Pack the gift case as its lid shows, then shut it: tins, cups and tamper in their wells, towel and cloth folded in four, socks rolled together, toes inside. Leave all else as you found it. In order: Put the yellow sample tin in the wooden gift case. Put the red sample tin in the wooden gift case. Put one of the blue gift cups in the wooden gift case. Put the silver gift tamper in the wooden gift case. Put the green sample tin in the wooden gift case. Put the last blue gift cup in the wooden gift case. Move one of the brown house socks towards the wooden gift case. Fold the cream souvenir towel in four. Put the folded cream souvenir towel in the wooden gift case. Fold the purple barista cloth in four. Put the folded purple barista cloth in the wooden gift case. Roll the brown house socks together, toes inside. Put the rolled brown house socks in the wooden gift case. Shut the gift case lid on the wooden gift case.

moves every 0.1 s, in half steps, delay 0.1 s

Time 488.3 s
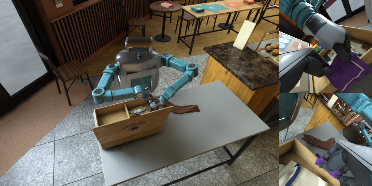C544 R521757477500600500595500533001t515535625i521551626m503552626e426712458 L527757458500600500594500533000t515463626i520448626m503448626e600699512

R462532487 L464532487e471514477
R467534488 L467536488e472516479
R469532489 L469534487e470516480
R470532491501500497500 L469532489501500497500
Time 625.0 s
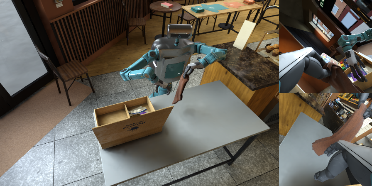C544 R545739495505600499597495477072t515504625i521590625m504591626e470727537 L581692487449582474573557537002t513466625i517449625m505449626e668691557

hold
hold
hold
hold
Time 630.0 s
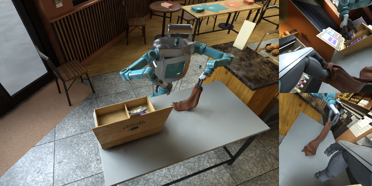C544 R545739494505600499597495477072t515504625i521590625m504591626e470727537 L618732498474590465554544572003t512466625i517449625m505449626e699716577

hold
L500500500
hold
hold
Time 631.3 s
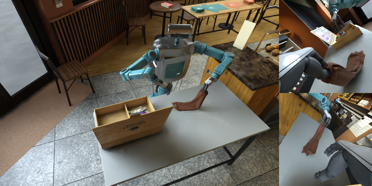C544 R545739495505600499597495477072t515504625i521590625m504591626e470727537 L635749505473592473565538566002t512466625i517449625m505449626e707722590

L540542518504508494500
L540540518504506494500
L538540519504506494500
L538540519506508493500
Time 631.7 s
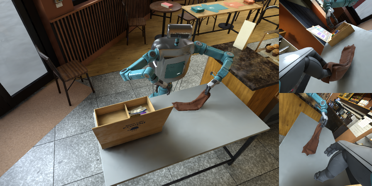C544 R545739495505600499597495477072t515504625i521590625m504591626e470727537 L644758509475594477569534564002t513466625i517449625m505449626e709725596

L538540519507508495500
L538540519505506496500
L536540520504506494500
L538540519504506494500e505504517
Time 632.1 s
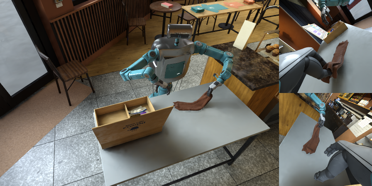C544 R545739494505600499597495477072t515504625i521590625m504591626e470727537 L652767513478596481574529561002t513466625i517449625m505449626e710728601

L537538517506506493500e505500511
L535536516506506493500
L530530516504504494500
L528526515504500494500
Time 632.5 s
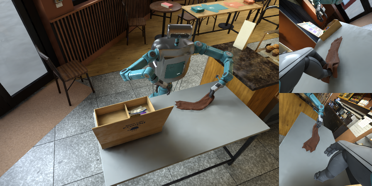C544 R545739494505600499597495477072t515504625i521590625m504591626e470727537 L660775517481597486578524558002t513466625i517449625m505449626e711729603

L524522512505500496500
L524522512505500496500
L524522512504500494500
L522520511504500494500
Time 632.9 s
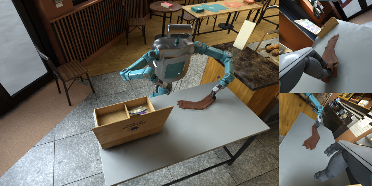C544 R545739494505600499597495477072t515504625i521590625m504591626e470727537 L666781520484598489579519559002t513466625i517449625m505449626e711730606

L516514507
L510510504501500497500
L505504502
hold
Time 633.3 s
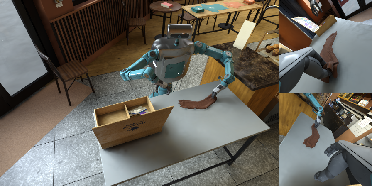C544 R545739495505600499597495477072t515504625i521590625m504591626e470727537 L669784522487599490579516559002t513466625i517449625m505449626e711730607

hold
hold
R512506502t501496500i500504500m500504500 Lt504479493i503513495m500504497
R524512505500498500500 Lt503494497i503499499m499492499
R541522511 Lt502511499i503481501m500483500
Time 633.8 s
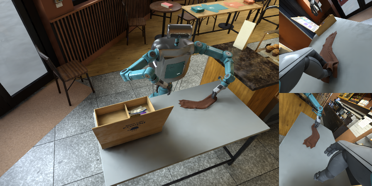C544 R546740495505600499597495477076t515502625i521592625m504593626e470727536 L670784522488599490579516559003t514466625i520449626m504448626e711730607

R556532516500498500500 Lt501517500i500478501m500480500
R563536517500496500500t500499500 L500498500t501519500i500476499m500482500
R566536518500496500500 Lt500510500i500488499m500489500
R566536518500496500500 Li500495499
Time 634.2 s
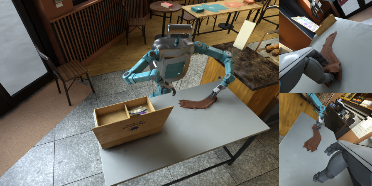C544 R558747498504600499598496479080t515499625i521594625m504594626e476732532 L670784522488599490579516559042t515482625i521425626m504426625e711730607

R566536518500496500500 L500498500
R566536518
R566536518500496500500 Lt500499500
R563536517 L500498500
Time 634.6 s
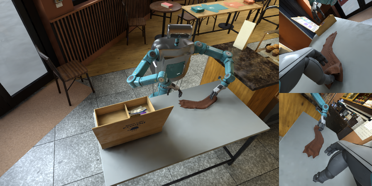C544 R571754501504600500598496481080t515499625i521594625m504594626e485738527 L670784522488599490579516559046t515484624i521423625m504423625e711730607

R563536517500496500500
R563538517 L502496499
R558538515500498500500 L503494501
R544540512 L502488504
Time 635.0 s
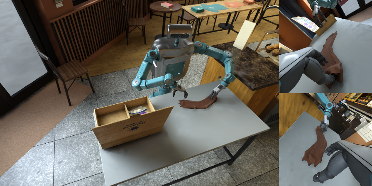C544 R586763506504600500599496484080t515499625i521594625m504594626e496744524 L670783522488599490579516559045t515483624i521423625m504423625e711730607

R532544509499498498500 L502482504
R521546504 L502478504
R518546501 L502476506
R516546502 L505476507
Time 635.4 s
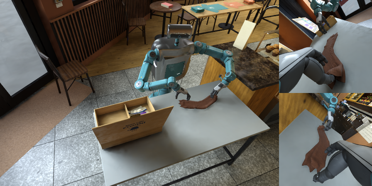C544 R592771507504600500599496485080t515499625i521594625m504594626e501749524 L670780522488599490579516559045t515483624i521423625m504423625e712728608

R516544502 L505474507501498502500
R514540503 L498468505497494503500
R509536501 L489462505494490507500
R504528500 L483460507491486510500
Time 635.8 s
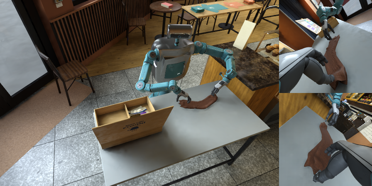C544 R596780507504600500599496485080t515499625i521594625m504594626e503754526 L671774524487599489578517560045t515483624i521423625m504423625e713726610

R502520499 L481460506490484513500
R500516500 L481468506491484510500
R500514500 L481476506492488508500
R500510500 L484486504494492507500
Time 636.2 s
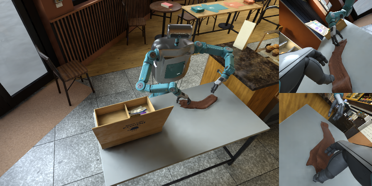C544 R596786507504600500599496485080t515499625i521594625m504594626e503756528 L666765525481596480568527568045t515483624i521423625m504423625e714724616

R500506500 L491492504e502490510
L496496502499498503500
hold
hold
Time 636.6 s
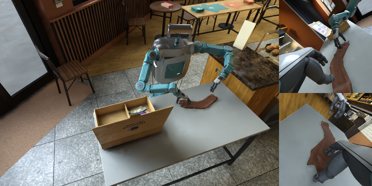C544 R596787507504600500599496485080t515499625i521594625m504594626e503756528 L664763525479595478565531569045t515483624i521423625m504423625e714722619

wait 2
Rm500500499
R499502498501498502500t500504500i500495500m500495500
R499502492500492500500m500495500
R500502489500490500500t500504500i500495500m500495500
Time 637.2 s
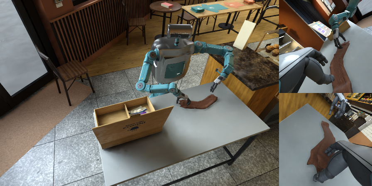C544 R596787507504600500599496486078t515500625i521593625m504594625e503756528 L664763525479595478565531569045t515483624i521423625m504423625e714722619

R501502493498492501500t500504500i500495500m500495500
R504502498499494503500t500504500i500495500m500495500
R506502500t500504500i500495500m500495500
R506502500500500500500t500504500i500495500m500495500
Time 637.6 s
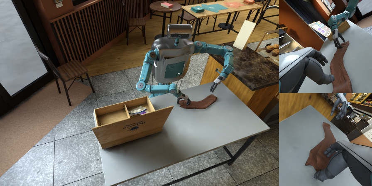C544 R597787506504600499600496492066t516506625i521586625m504587625e504755527 L664763525479595478565531569045t515483624i521423625m504423625e714722619

R506502500t500504500i500495500m500495500
R506502500t500504500i500495500m500495500
R506502500t500504500i500495500m500495500
R504502500502500499500t500504500i500495500m500495500
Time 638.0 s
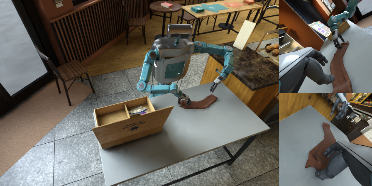C544 R598787506504600499600496492058t516509625i521582625m504582625e505755527 L664763525479595478565531569045t515483624i521423625m504423625e714722619

R504502500t500504500i500495500m500495500
R506502500t500504500i500495500m500495500
R506502500t500504500i500495500m500495500
R506502500499500498500t500504500i500495500m500496500
